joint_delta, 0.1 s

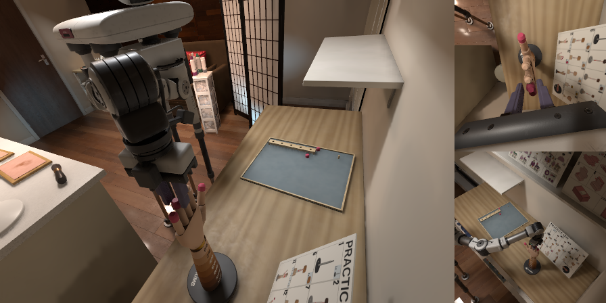R joints 67 108 -84 54 -78 105 -124, 737 -399 384, 0 0 -100, 92 39 0, 27. Torso joints 660. Base. Camera 1012 -512 680, -57 56 -60, 76 63 -14

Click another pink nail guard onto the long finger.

R488518505473505520490505 B500500500
